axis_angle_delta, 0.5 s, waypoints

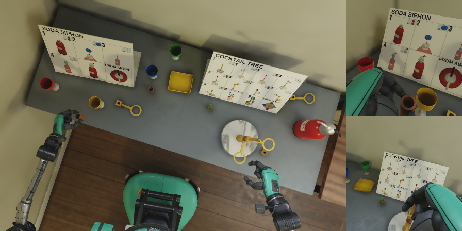R 457 -305 401, 6 46 -89, 99 -13 0, 24, tips 15 20 124, 16 74 125, 6 44 74, -10 40 66, -21 39 60. L 544 436 182, 39 -50 -77, -78 -62 0, 12, tips 15 -28 124, 15 -65 125, 7 -45 63, -10 -43 56, -22 -42 51. Base. Camera 553 6 1414, 6 0 -100, 18 -98 1

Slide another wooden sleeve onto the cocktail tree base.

right position: 0.0 0.0 0.0; gripper: 2.4; thumb: 0.0 0.0 0.0; index: 0.0 0.0 0.0; middle: 0.0 0.0 0.0; ring: 0.0 0.0 0.0; little: 0.0 0.0 0.0
left position: -4.0 -18.1 8.6; rotation: -0.02 0.00 -1.00 14.4; gripper: 0.0; thumb: 0.1 -1.0 -0.2; index: 0.2 1.0 -0.3; middle: 0.0 0.0 0.0; ring: 0.0 0.1 0.0; little: 0.1 0.1 0.1
